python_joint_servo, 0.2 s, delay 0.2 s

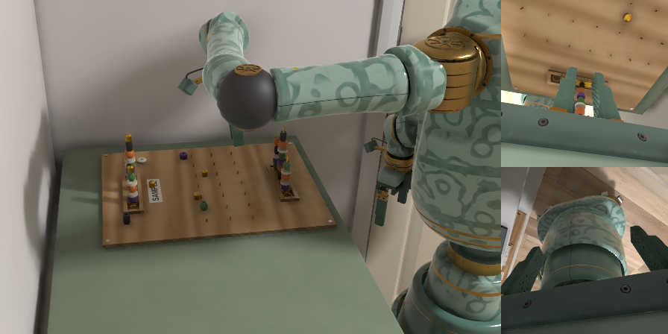R joints -7 4 -41 118 40 -130 86, 228 -60 715, 0 0 -100, 0 -100 0, 110. L joints 96 58 -90 109 129 -106 131, 445 266 967, -9 -10 -99, 73 -68 0, 21. Torso joints 312. Base. Camera -252 1215 1583, 49 -71 -50, -81 -59 3
right.servo_j([-0.129, 0.071, -0.720, 2.060, 0.695, -2.274, 1.508])
right.gripper.move(0.110)
left.servo_j([1.668, 1.014, -1.570, 1.902, 2.257, -1.848, 2.287])
left.gripper.move(0.021)
torso.move(0.312)
base.move(0.000, 0.000, 0.000)

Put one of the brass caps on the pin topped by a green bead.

left.servo_j([1.511, 1.034, -1.536, 1.575, 2.317, -1.808, 1.899])
